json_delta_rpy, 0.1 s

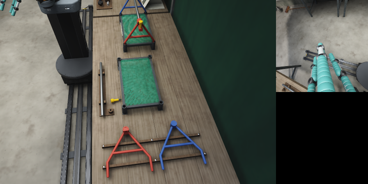R 568 -85 381, 47 -52 -71, -63 -77 15, 46. Base. Camera 1574 440 944, -59 9 -81, 13 99 1

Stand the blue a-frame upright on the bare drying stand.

{"arm": {"position": {"x": -0.4, "y": -0.1, "z": -0.1}}, "base": {"forward": 3.7, "left": 0.0, "turn_left": 0.5}}
